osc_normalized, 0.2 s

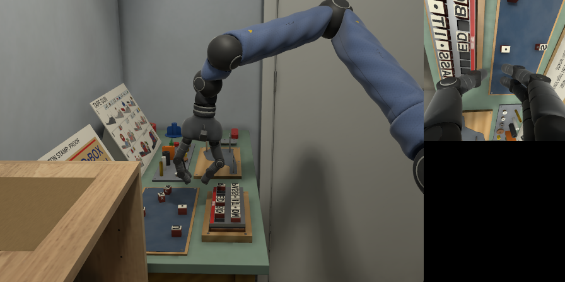R 564 -624 100, 13 -5 -99, 93 -33 14, 27, tips 0 -26 177, 15 24 178, -15 23 178. Base. Camera 875 384 523, -32 -90 -29, -94 34 -1

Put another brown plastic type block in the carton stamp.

[0.242, 0.009, 0.003, 0.011, 0.022, 0.022, 0.65, 0.000, 0.000, 0.000, 0.000, 0.000, 0.000, 0.000, 0.000, 0.000, 0.000, 0.000, 0.000]
